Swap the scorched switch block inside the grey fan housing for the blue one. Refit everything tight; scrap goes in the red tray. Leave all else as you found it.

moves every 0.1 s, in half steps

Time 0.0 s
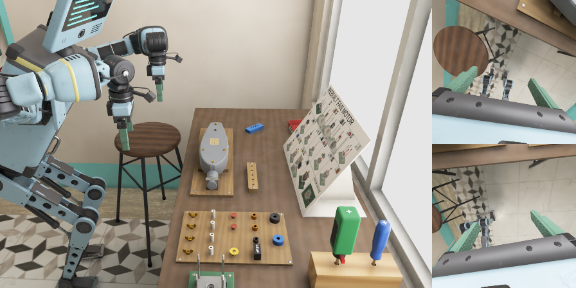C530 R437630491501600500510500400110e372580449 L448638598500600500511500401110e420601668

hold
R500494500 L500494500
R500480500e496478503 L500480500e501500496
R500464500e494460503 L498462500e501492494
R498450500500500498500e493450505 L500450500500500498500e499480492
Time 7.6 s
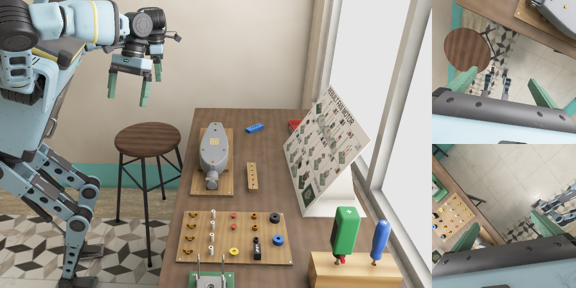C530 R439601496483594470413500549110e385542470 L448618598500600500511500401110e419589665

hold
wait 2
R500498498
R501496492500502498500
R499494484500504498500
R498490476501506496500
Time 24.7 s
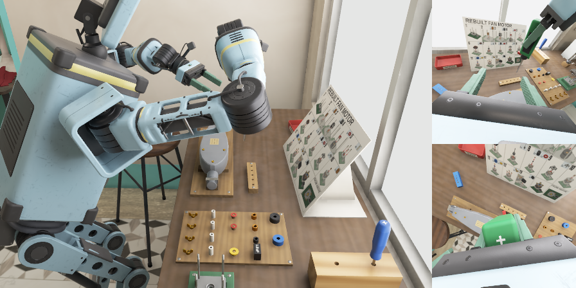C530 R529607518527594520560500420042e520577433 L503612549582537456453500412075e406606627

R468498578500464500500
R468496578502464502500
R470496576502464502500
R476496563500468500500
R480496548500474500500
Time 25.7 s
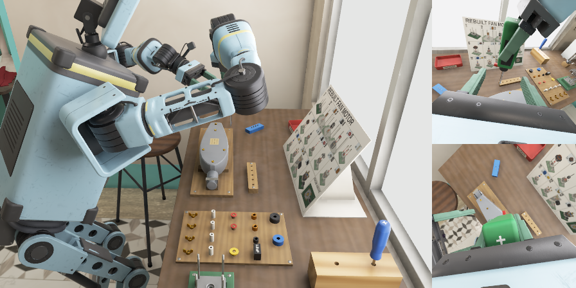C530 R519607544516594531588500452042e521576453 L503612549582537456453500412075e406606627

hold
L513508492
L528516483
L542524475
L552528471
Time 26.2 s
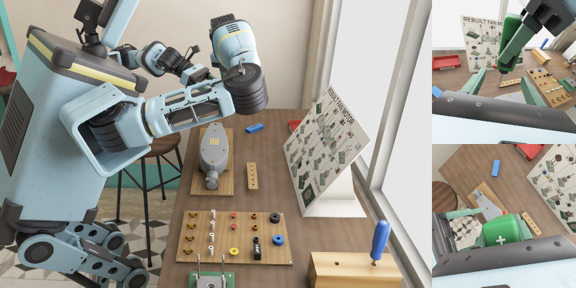C530 R519607544516594531588500452042e521576453 L509615546582537456453500412075e411608624

L552530471
L544528474
L533520480
L520512487
L504504485
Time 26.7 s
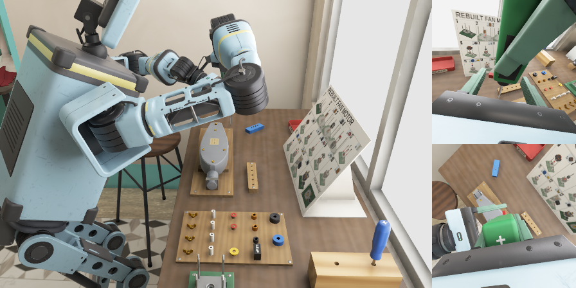C530 R519607544516594531588500452042e521576453 L519621540582537456453500412075e420612617

L493500481
L489498480
L489500482
L492500487
hold
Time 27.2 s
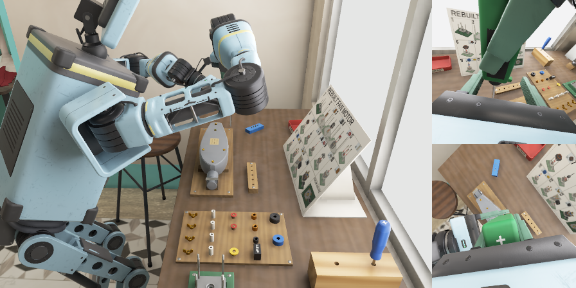C530 R519607543516594530588500452042e521576453 L518621536582537456453500412075e422614616

hold
L475486520
R500498498 L450474541
R494502487500500498500 L428464552e432466554
R488506474500498500500 L423468547e427466551
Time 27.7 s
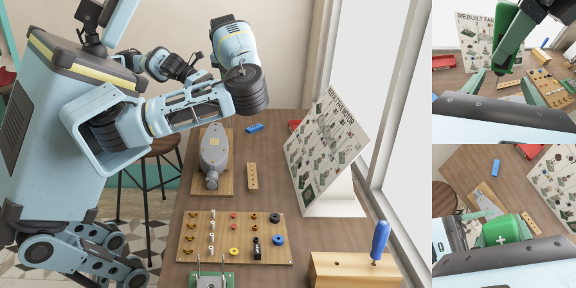C530 R519607542516594530588500452042e521576452 L508617543582537456453500412075e413610623

R481510457500494500500 L445486537503496504500e448484531
R476516441500494500500 L472512529503490506500e470502515
R470522426498492500500 L481532532504484510500
R466524418498492502500e493512422 L476542538506478511500
R462524417498492500500 L469548548507472515500
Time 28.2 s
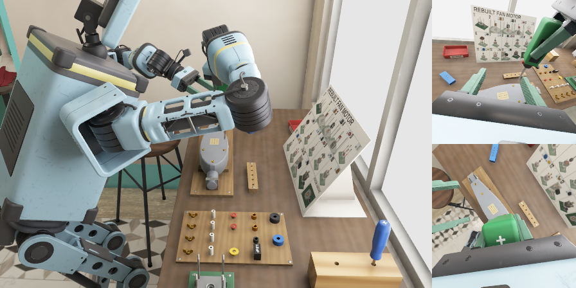C530 R512612526515594531591500458042e521580436 L498620552584544467463500407075e403610628

R464524419500492500500 L464552553505470517500
R470522428500492502500 L465556556505470517500
R476516443498494502500 L464558555505470517500
R483510460498496500500 L462556555503470518500
R488506476 L462554555501470518500
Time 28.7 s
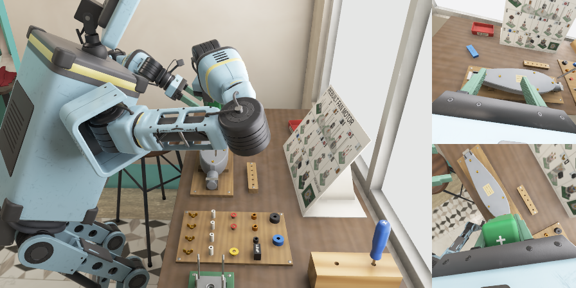C530 R505618509513594532593500463042e518584419 L488635567581558492490500400075e396614630

R494502489 L464552553501472516500
R497500496 L467548546501474516500
L472540539500478514500
L479530530500482510500
L488518516
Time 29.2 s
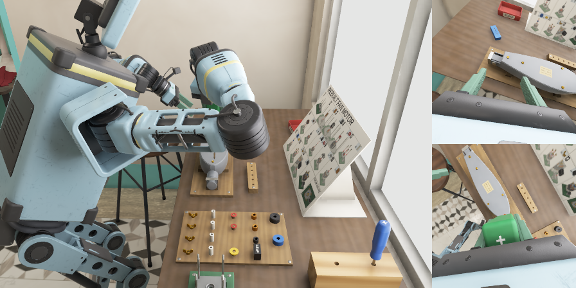C530 R504618507513594532593500463042e517585418 L480646578573568509512500401075e390617631

hold
L500500500
hold
R498498502
R494504513
R492510524
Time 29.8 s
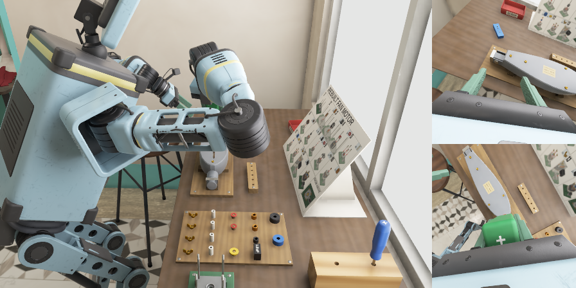C530 R503619509513594532593500463042e518585419 L480647579572568510513500401075e390617631

R493510519
R497508507
R500510500
R500514498
R500518500
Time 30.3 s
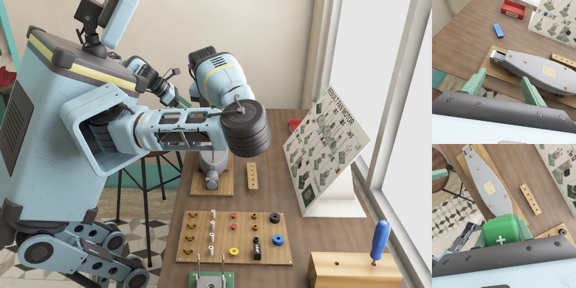C530 R503623511513594532593500463042e519586422 L480647579573568510513500401075e390617631

R500518500e499502494
R500516500
hold
hold
hold
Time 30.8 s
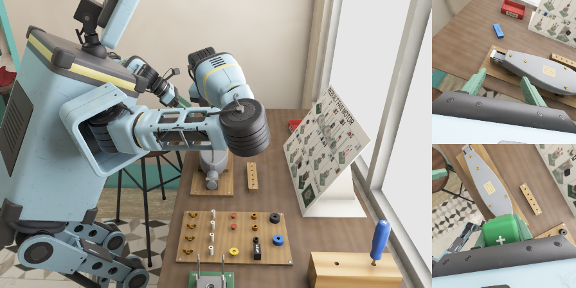C530 R502623511513594532593500463042e519585421 L479647579573568510513500401075e390617631

hold
R502516500
R502516500
R502512500
hold
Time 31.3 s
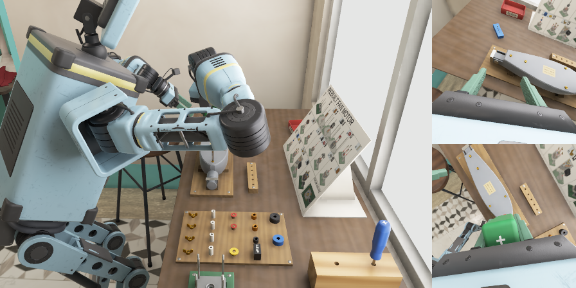C530 R502623511513594532593500463042e519586421 L479647579573568510513500401075e390617631

hold
hold
R500512500
hold
R502512500
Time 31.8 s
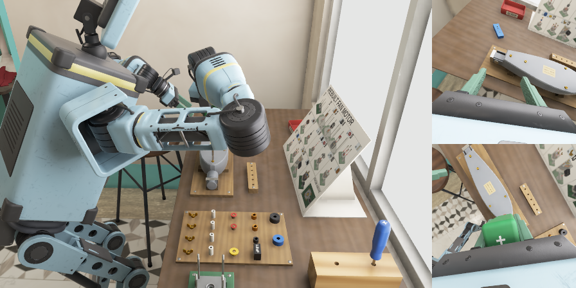C530 R502623511513594532593500463042e519585421 L479647579573568510513500401075e390617631

R502512500
hold
R500512500
hold
R502512500
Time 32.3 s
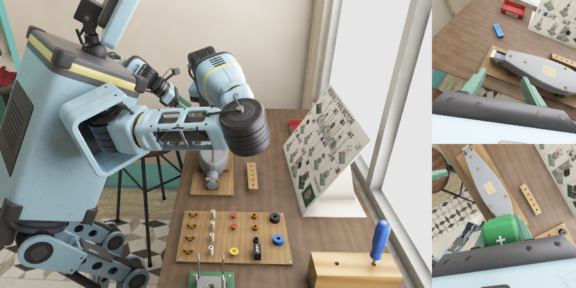C530 R502622511513594532593500463042e519585421 L479647579573568510513500401075e390617631

R502512500
R502512500
hold
hold
hold
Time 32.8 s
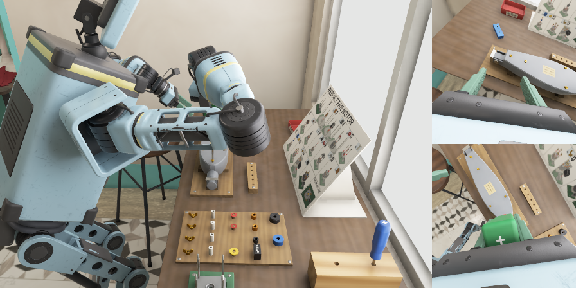C530 R502622511513594532593500463042e519585421 L479647579573568510513500401075e390617631

hold
hold
hold
hold
hold
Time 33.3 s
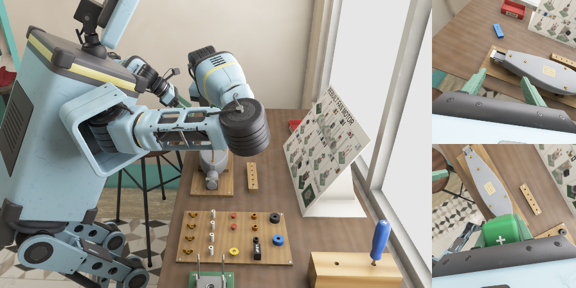C530 R502622511513594532593500463042e519585421 L479647579573568510513500401075e390617631

hold
hold
hold
hold
R500502500
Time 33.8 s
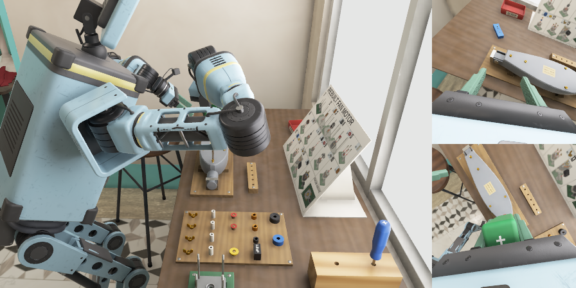C530 R502622511513594532593500463042e519585421 L479647579573568510513500401075e390617631

R500490500
R502478500
R502468502
R507468515
R515474532
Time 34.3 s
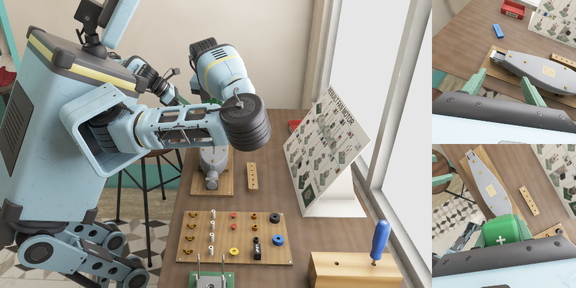C530 R504616513512594532593500463042e519583423 L480647579573568510513500401075e390617632

R527486554
R535500567e513492557
R532510562e510494551
R527512550
R518510536
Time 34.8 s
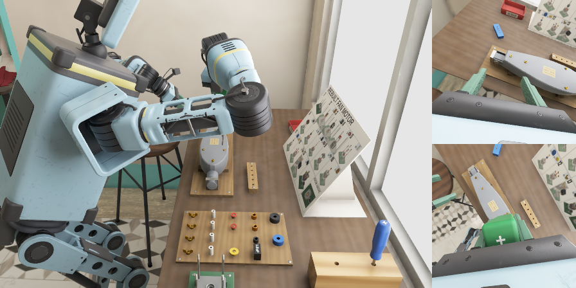C530 R511617528512594531593500463042e522582436 L480647579573568510513500401075e390617631

R512508522
R506502509
R502500502
hold
hold
R498510500
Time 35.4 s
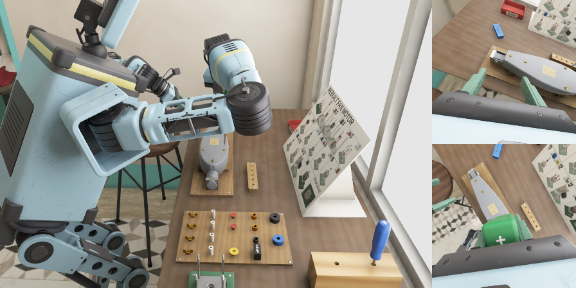C530 R513618530513594532593500463042e522582439 L480647579573568510513500401075e390617631

R498522502
R500524500
R500518500
R500518500
R500518500
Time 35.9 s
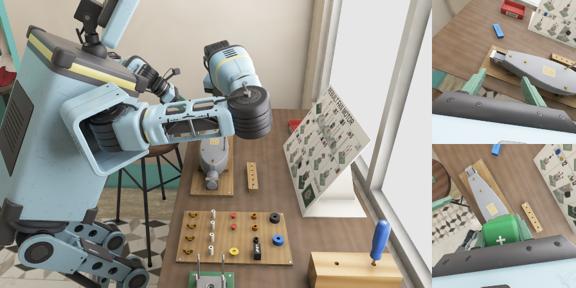C530 R513623530513594531593500463042e523585439 L480647579573568510513500401075e390617631

R500518500
hold
hold
R502520502500498502500
hold
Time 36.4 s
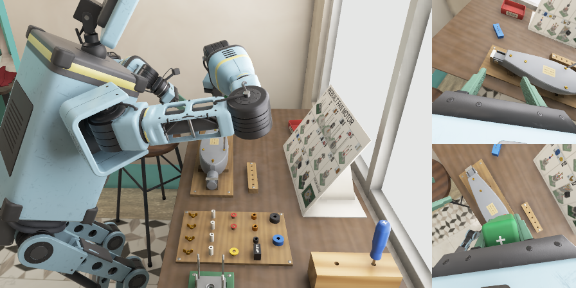C530 R512623530513594532593499464042e523585439 L479647579573568510513500401075e390617631

hold
R500520500
hold
R502520502
R502520502
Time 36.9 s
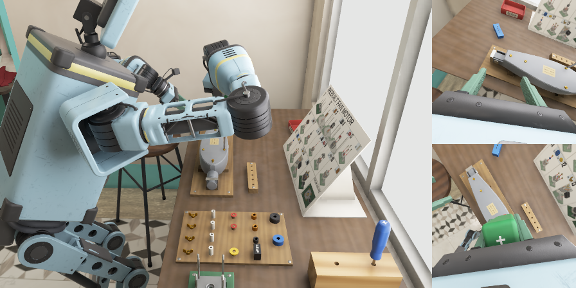C530 R512622530513594532593499464042e523585439 L479647579573568510513500401075e390617631

hold
R500520502
hold
R502520502
R502520500
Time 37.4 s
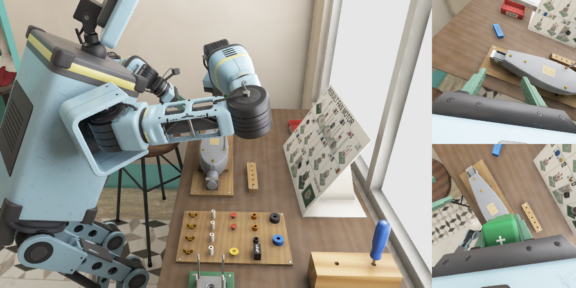C530 R512622530513594531593499464042e523584439 L479647579573568510513500401075e390617631

hold
R500520502
hold
R502520502
hold
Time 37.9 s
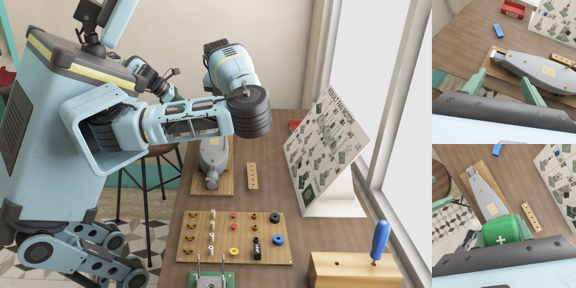C530 R512622530513594531593499464042e523584439 L479647579573568510513500401075e390617631

hold
R500518500
hold
hold
hold
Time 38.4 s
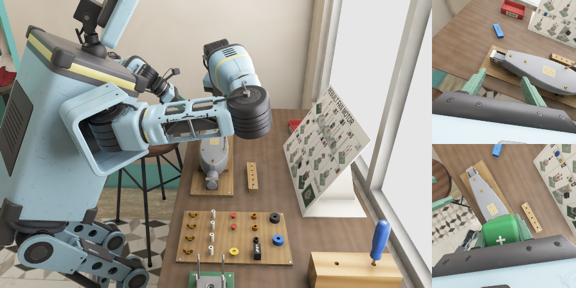C530 R512622530513594532593499464042e523584439 L479647579573568510513500401075e390617631

hold
hold
hold
R500506502
R502494500
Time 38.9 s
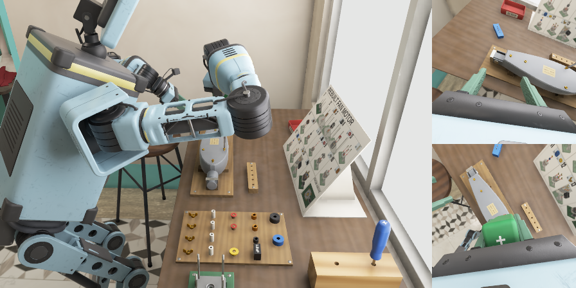C530 R512622530513594532593499464042e523584439 L479647579573568510513500401075e390617631

R502482500
R498470500
R484468501
R470474501
R450486502e496478515
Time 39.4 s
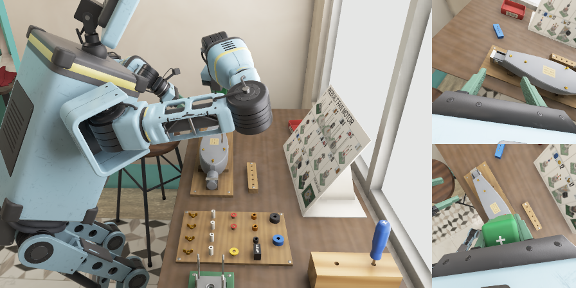C530 R510616530512594532593500464042e522582440 L480647579573568510513500401075e390617631

R436500503e497480519
R438508502
R450510502500500500500
R466508502
R478506500
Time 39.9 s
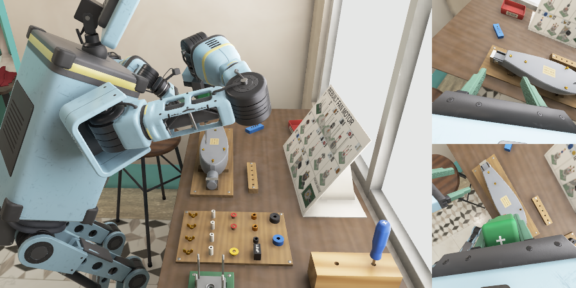C530 R496618531512594532593500464042e522579445 L480647579573568510513500401075e390617631

R488504500
hold
hold
hold
R500508500
R500518500
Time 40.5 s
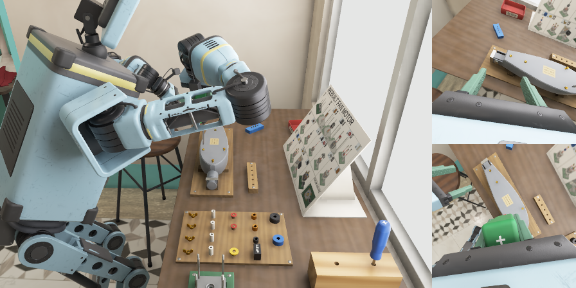C530 R494619531512594532593500464042e522579446 L480647579573568510513500401075e390617631

R500522500
R500518500
R500518500
R500518500
R500518500
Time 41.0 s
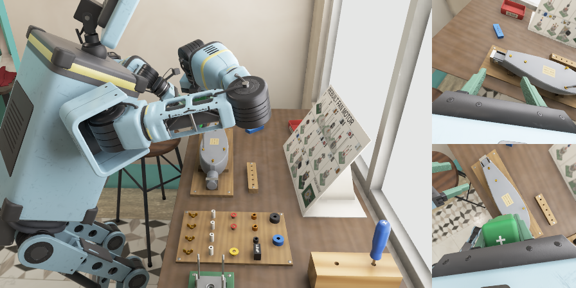C530 R494623531512594532593500464042e523581446 L479647579573568510513500401075e390617631

hold
hold
hold
hold
hold
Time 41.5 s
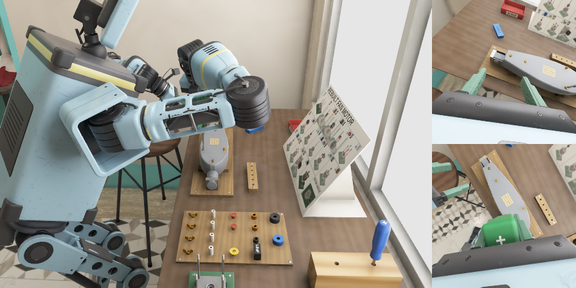C530 R494623531513594532593500464042e523581446 L479647579573568510513500401075e390617631

R502518500
hold
hold
R500518502
hold
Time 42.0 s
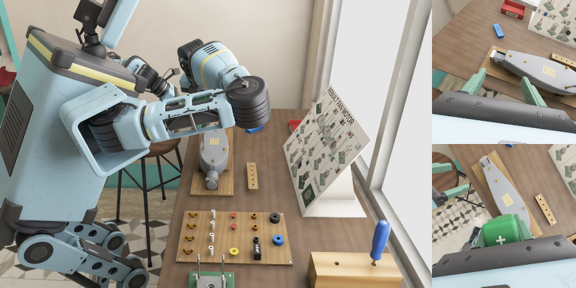C530 R494622531513594532593500464042e523581446 L479647579573568510513500401075e390617631

hold
R502518500
hold
hold
hold
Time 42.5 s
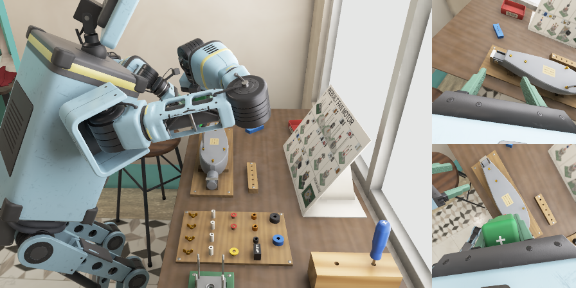C530 R494622531513594532593500464042e522581446 L479647579573568510513500401075e390617631

R502518502
hold
hold
hold
hold
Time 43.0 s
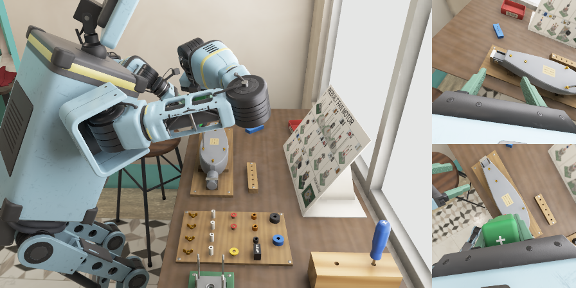C530 R494622531513594532593500464042e523581446 L479647579573568510513500401075e390617631

R500518500
hold
hold
hold
hold
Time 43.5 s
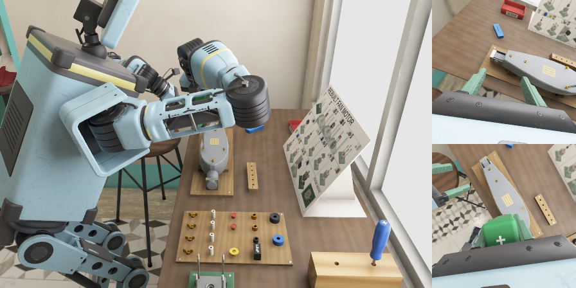C530 R494622531513594532593500464042e523581446 L479647579573568510513500401075e390617631

hold
hold
R502504500
R502492500
R500480502
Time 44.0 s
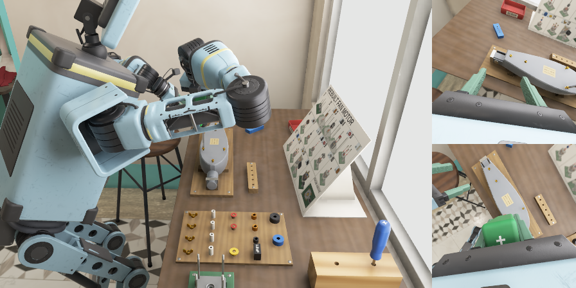C530 R494622531512594532593500464042e522581446 L480647579572568510513500401075e390617631

R501470504e494476503
R505464519e494474515
R513464540
R520476572
R528492595
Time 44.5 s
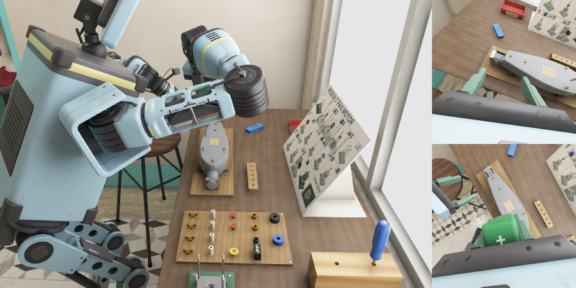C530 R497614540512594532593500464042e521576453 L480647579573568510513500401075e390617631

R529506603
R529514601
R526516587
R522516569
R514512548
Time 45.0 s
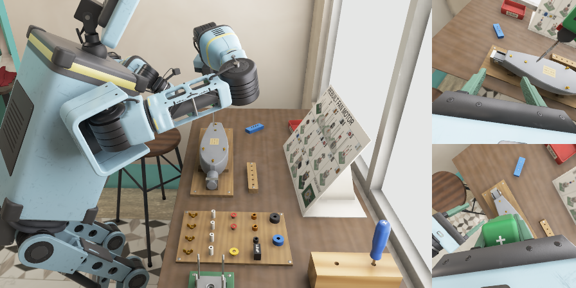C530 R504617564512594531593500464042e518579474 L480647579572568510513500401075e390617631

R509508529
R504504513
R501500504
hold
hold
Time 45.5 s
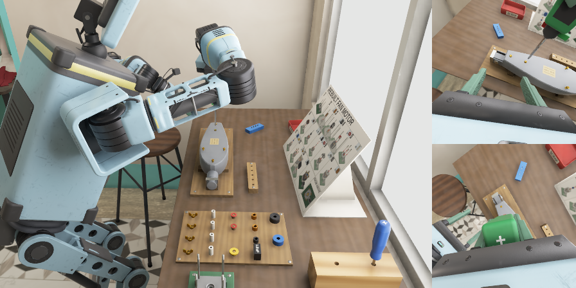C530 R505618568512594532593500464042e517580477 L480647579573568510513500401075e390617631

R500508500
R500518500e502504498
R498522500e502504498
R498518500
R500518500
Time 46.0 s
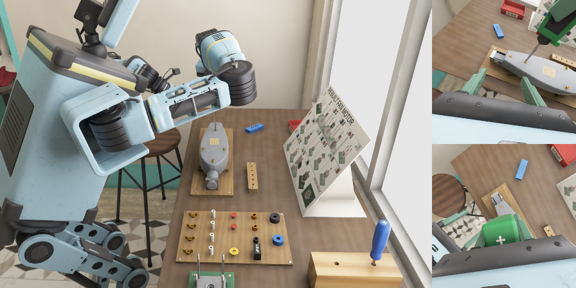C530 R505623568512594531593500464042e518581477 L480647579573568510513500401075e390617631

R500520498
R500516500
hold
hold
hold
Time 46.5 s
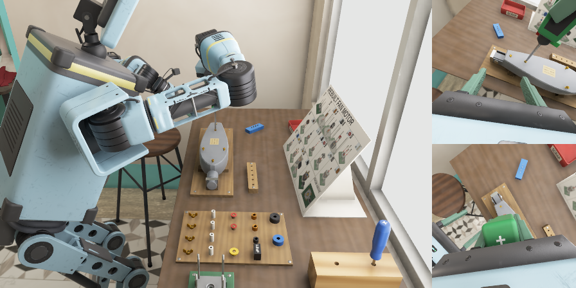C530 R505623568513594532593500464042e518581477 L479647579573568510513500401075e390617631

hold
hold
hold
hold
R500518502
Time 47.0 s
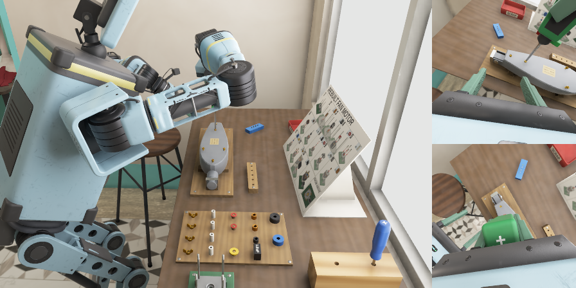C530 R505623568513594532593500464042e518581477 L479647579573568510513500401075e390617631

R500518502
R500518502
hold
R500518502
R500518502
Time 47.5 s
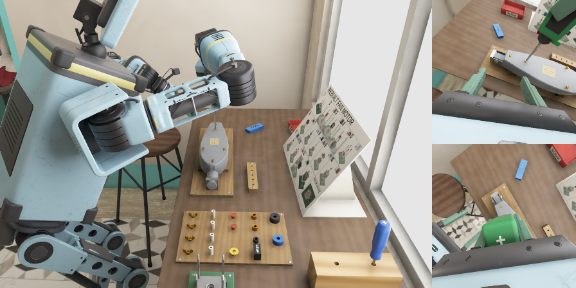C530 R505622568513594532593499464042e517581477 L479647579573568510513500401075e390617631

hold
R500518502
hold
R502518502
hold
